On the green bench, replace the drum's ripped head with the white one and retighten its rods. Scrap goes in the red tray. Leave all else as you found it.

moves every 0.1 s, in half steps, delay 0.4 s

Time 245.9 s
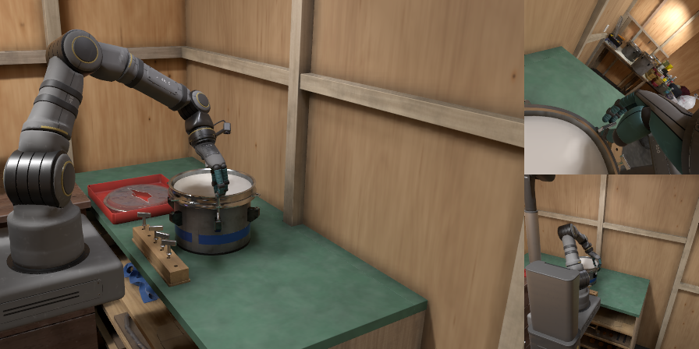C518 R478609545510599498531495405011t509528604i519547604m506555605e408531525

Rt506500500
R503500499500512500500
R503500499500526500500t506502500
R503500499500538500500t508507499i500498500m499496499
R503502499500544500500t506511498i500496499m499494498
R501502498500548500500t507512497m499493498
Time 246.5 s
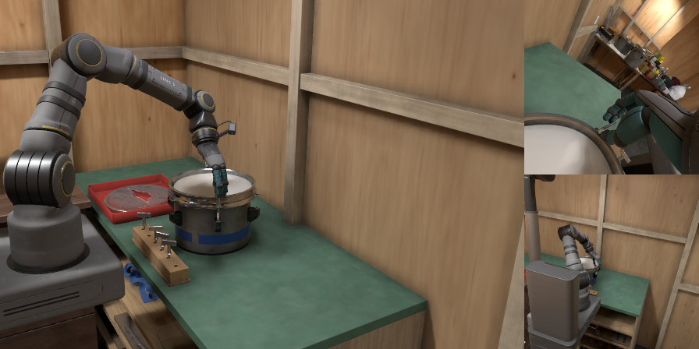C518 R478609545510599497526495404015t508525604i519551605m506555605e408532526

R501500496500550500500t507510498
R501500496499550502500t508506499i500501500m498494498
R501500496501550503500t508504500i500503501m498495499
R499502496502538501500t508503500
R499502497502524501500t509502501i500503501m498496499
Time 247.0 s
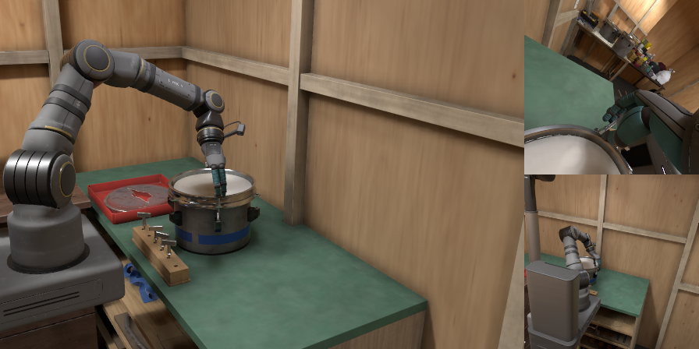C518 R478609545509599495501494400012t505527603i519548604m507556606e413537530

R498502499500512500500t509502501
Rt510502501
R498502499t510501501
Ri500501500
R498502499500498500500m498497499
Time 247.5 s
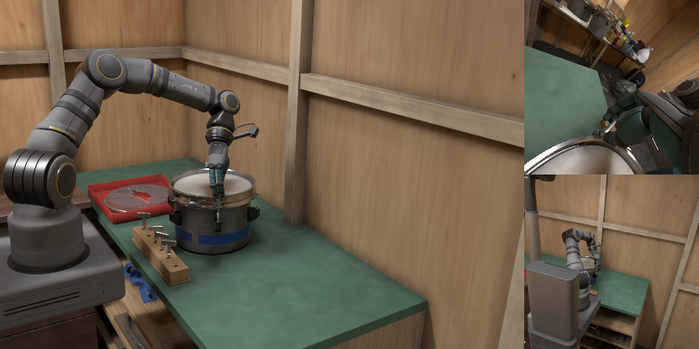C518 R479608544507599493475495403015t503526603i519551605m508556606e417541531

R500500500500488500500t510499501i500502500m498498499
R502500501500478500500t510497501i500504500m498501499
R502498501500468500500t509495501i500505500m498502499
R500492500500464500500t510495501
R501474498500466500500t510496501
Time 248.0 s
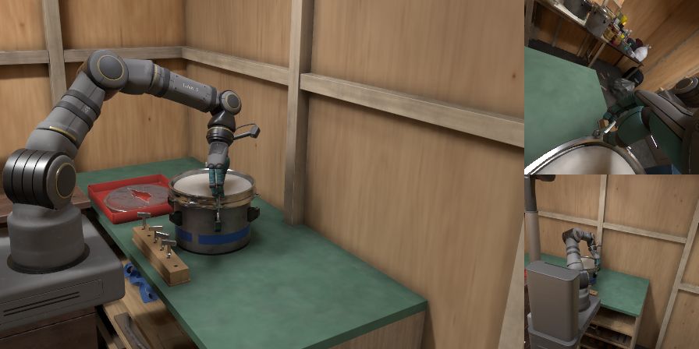C518 R479608544507599492475494403016t503525604i520553605m507556606e417541531

R490458493502474501500t509499500m499500500
R456456481505494504500t505501500
R416472469510514509500t500501500
R378506456511530512500t497501500
R360540453512534514500
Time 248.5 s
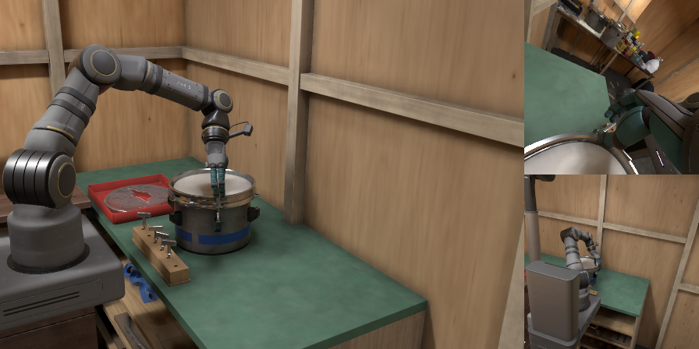C518 R479607544508599494496494400027t513519605i520558605m506558605e413536529

R363572456510534514500t498501500
R381586464508530513500
R417584477505522510500
R449570488504516506500
R477544495
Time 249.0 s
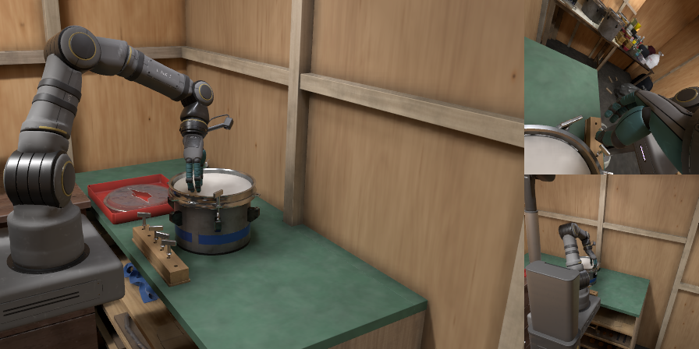C518 R459606538503600500486501401025t514520605i520558605m505558605e405525517

R490522497
hold
hold
hold
R499518502500498500500t500504500i500497500m500496500
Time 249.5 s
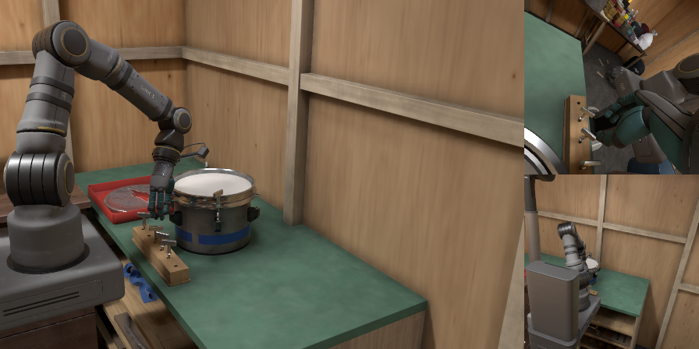C518 R445620535498600504473503404025t513521605i520558605m505558605e403525517

R498536506t500505500i500496500m500495500
R496552507i500496500
R496556505t500504499i500499500
R497550503t499501500i500499500
R499542504
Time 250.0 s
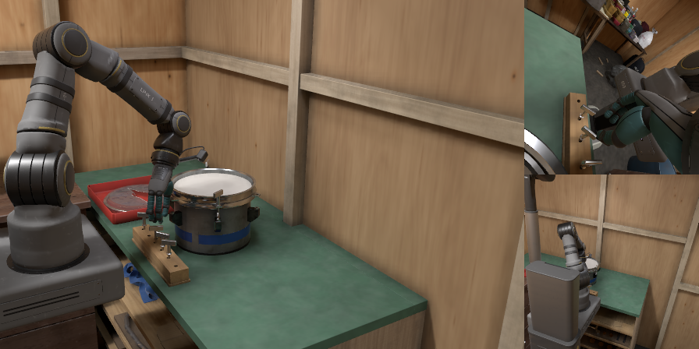C518 R445622535498600504473504404019t513523605i520556605m505555605e403526519

R499526502
hold
hold
Rt500503500i500498500m500497500
Rt500505500i500496500m500495500
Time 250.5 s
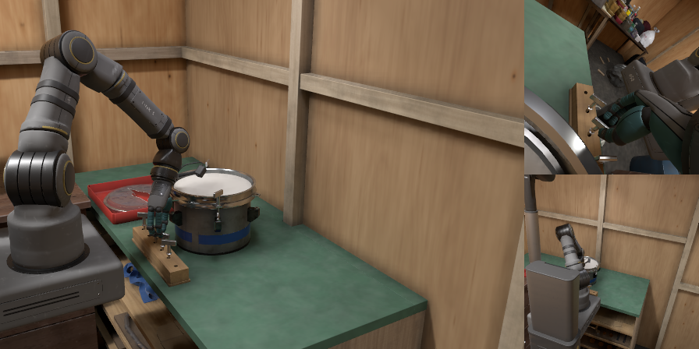C518 R444632536498600504473503404015t512526605i520553605m505553605e404531525

Rt500505500i500496500m500495500
Rt500505500i500496500m500495500
Rt500505500i500496500m500495500
Rt500501500i500495500m500497500
Ri500495500m500500499
Rt500506499i500499500m500498499
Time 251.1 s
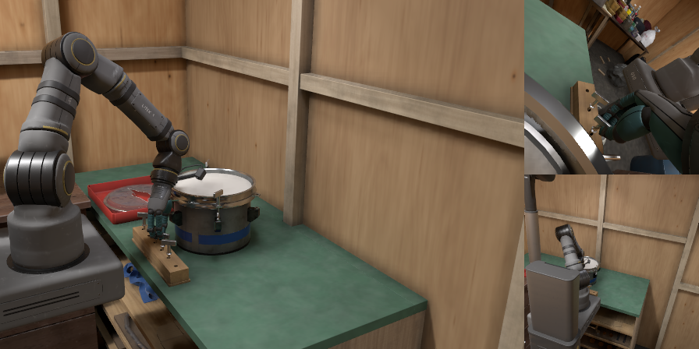C518 R444633536498600504473504404006t513530605i520550605m505549605e404531525

Rt501511497i500499499m500496498
Rt502515495i499497498m500494498
Ri499495498m500493497
Ri499495498
Rt501512496
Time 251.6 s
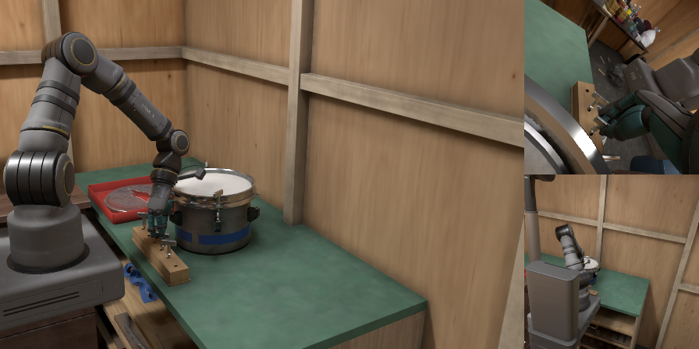C518 R444632536498600504473504404003t512531605i520546606m505547606e404531525

hold
hold
R503482497
R506462496
R506442494
R506428494500498500500
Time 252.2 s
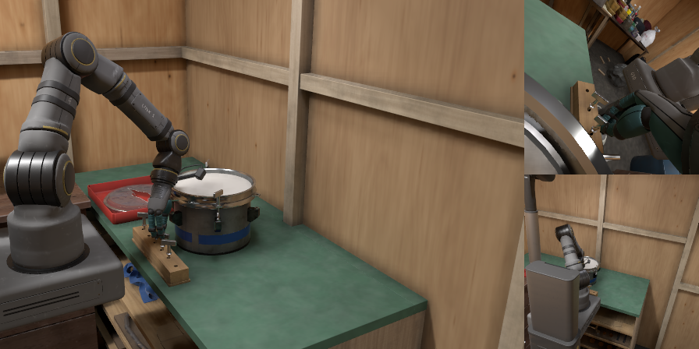C518 R444633536498600504473504404001t513533605i520547605m506547606e404531525

R505406504498490499500
R503386518499478497500
R501362536497466497500
R500348552497456495500
R499344575498446493500
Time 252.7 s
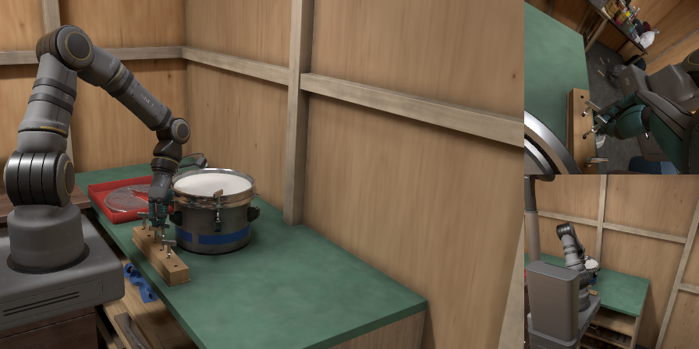C518 R445622536498600504475504403001t513533605i520547605m506547606e403526518

R496352596496436492500
R492378622497426491500
R487410643495416490500e470528555
R486458655495410488500
R486502655495406488500
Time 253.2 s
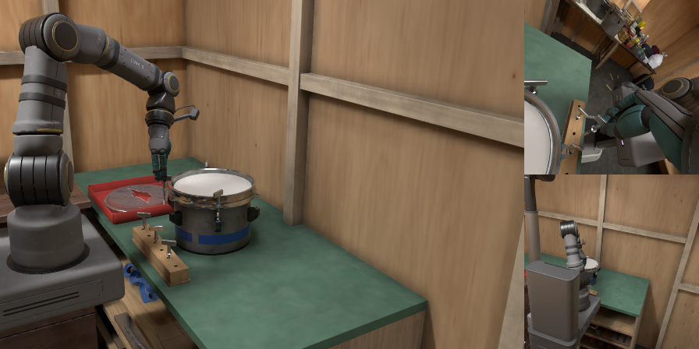C518 R445593547501600503505503400001t513533605i520547605m506547606e401521508

R487540632497412489500t502512496
R490562604497424491500
R494568565498448493500
R497562535
R500544515
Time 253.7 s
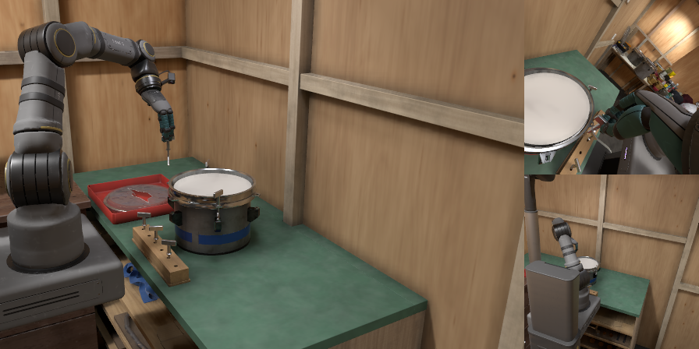C518 R442584575507600502560497420001t513533605i520547605m506547606e395527520

R501522504502496501500
R502508501502498501500
hold
hold
hold
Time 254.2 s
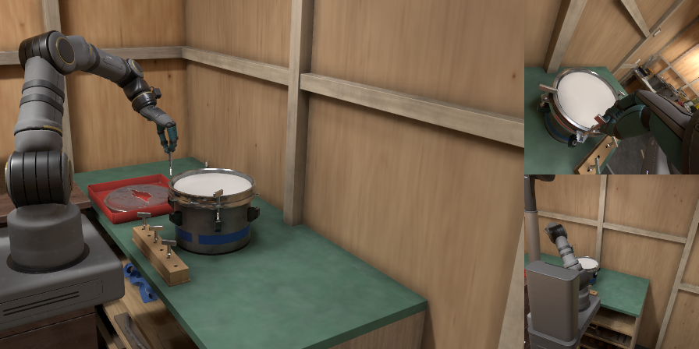C518 R441595584510600503576494435001t513533605i520547605m506546606e393531524

R502508494499500502500
R501516492496500505500
R501522492
R502522494
R501516498
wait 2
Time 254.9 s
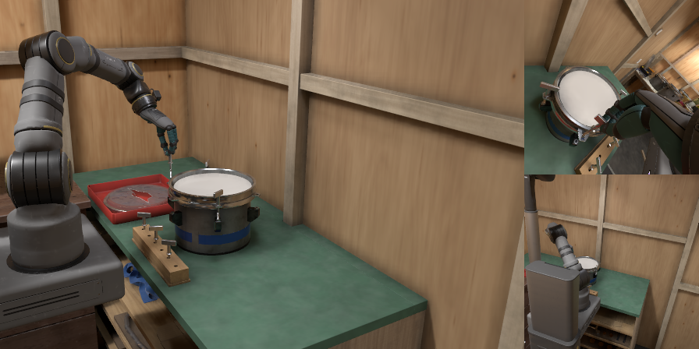C518 R441597583508600502576495436001t513533605i520547605m506546606e393531524

hold
hold
R503516499
R503530499
R503542499
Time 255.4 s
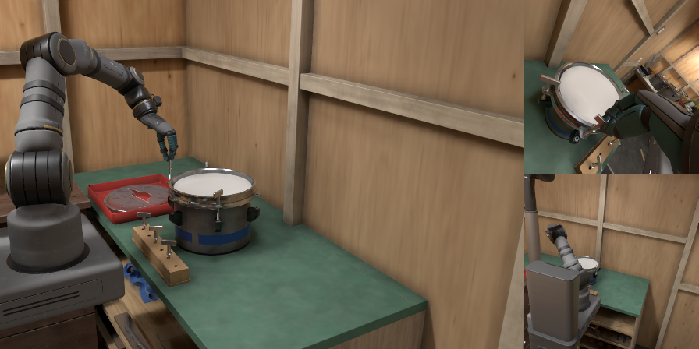C518 R441599583507600501576495436001t513533605i520547605m506546606e393531525

R503542499
R503534499498500499500
R503526499
hold
hold
hold
